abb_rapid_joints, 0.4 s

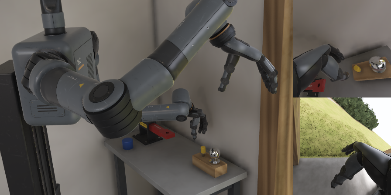R joints 63 62 -30 101 -117 92 -139, 584 -161 1413, 0 0 -100, 100 0 0, 96, tips 17 -13 122, 29 106 123, 6 107 125, -18 107 121. L joints -6 13 0 98 -20 -73 61, 481 422 1009, 0 1 -100, -55 -83 -1, 44, tips 17 -17 124, 26 -77 124, 6 -77 124, -13 -41 66. Torso joints 927. Base. Camera 428 -1072 1713, -10 94 -33, 99 9 -7
T_ROB_R: MoveAbsJ [62.9,62.5,-30.3,100.8,-117.1,92.0,-139.2], vmax, fine, tool0;
T_ROB_R: g_MoveTo 96.0;
T_ROB_R: Set_thumb [16.8,-12.7,121.9];
T_ROB_R: Set_index [29.1,106.0,123.5];
T_ROB_R: Set_middle [5.6,107.0,124.6];
T_ROB_R: Set_ring [-18.0,106.8,121.1];
T_ROB_L: MoveAbsJ [-5.7,12.7,-0.5,97.8,-19.8,-72.7,61.3], vmax, fine, tool0;
T_ROB_L: g_MoveTo 44.0;
T_ROB_L: Set_thumb [16.8,-16.6,123.6];
T_ROB_L: Set_index [26.3,-77.1,124.4];
T_ROB_L: Set_middle [5.6,-77.2,124.5];
T_ROB_L: Set_ring [-13.1,-40.6,66.5];
Set_torso [926.6];
Set_base [0.0,0.0,0.0];

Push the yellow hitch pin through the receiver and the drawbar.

T_ROB_R: MoveAbsJ [62.9,62.5,-30.2,100.8,-117.0,92.1,-139.2], vmax, fine, tool0;
T_ROB_L: MoveAbsJ [-1.5,13.3,-5.1,90.2,-21.7,-72.7,70.1], vmax, fine, tool0;
T_ROB_L: g_MoveTo 43.7;
T_ROB_L: Set_thumb [16.7,-16.8,123.6];
T_ROB_L: Set_index [26.1,-76.9,124.4];
T_ROB_L: Set_middle [5.6,-77.5,124.6];
T_ROB_L: Set_ring [-13.4,-40.7,65.9];
